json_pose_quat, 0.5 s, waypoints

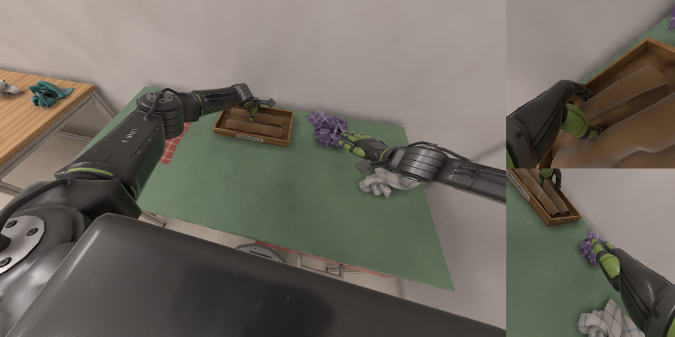R 490 -223 955, 14 0 -99, 93 35 13, 29, tips 55 104 74, 27 143 97, 4 154 102, -18 145 98, -40 123 85. L 707 177 875, 5 0 -100, -100 -3 -5, 52, tips 15 -13 124, 24 -80 125, 6 -80 125, -10 -40 66, -22 -40 59. Base. Head 15 58. Camera 91 17 1433, 51 14 -85, 26 -97 0
{"right": {"position": [0.490, -0.223, 0.955], "rotation": [0.058, 0.570, 0.819, 0.039], "gripper": 0.029, "thumb": [0.055, 0.104, 0.074], "index": [0.027, 0.143, 0.097], "middle": [0.004, 0.154, 0.102], "ring": [-0.018, 0.145, 0.098], "little": [-0.040, 0.123, 0.085]}, "left": {"position": [0.707, 0.177, 0.875], "rotation": [0.019, -0.716, 0.698, -0.018], "gripper": 0.052, "thumb": [0.015, -0.013, 0.124], "index": [0.024, -0.080, 0.125], "middle": [0.006, -0.080, 0.125], "ring": [-0.010, -0.040, 0.066], "little": [-0.022, -0.040, 0.059]}, "base": [0.000, 0.000, 0.000], "head": [0.260, 1.012]}

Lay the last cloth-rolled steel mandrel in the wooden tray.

{"right": {"position": [0.490, -0.223, 0.956], "thumb": [0.056, 0.104, 0.074], "index": [0.027, 0.142, 0.098], "ring": [-0.018, 0.145, 0.097], "little": [-0.040, 0.122, 0.086]}, "left": {"position": [0.707, 0.177, 0.902], "rotation": [0.020, -0.716, 0.698, -0.019], "thumb": [0.015, -0.014, 0.125], "middle": [0.006, -0.079, 0.125], "little": [-0.021, -0.040, 0.058]}}
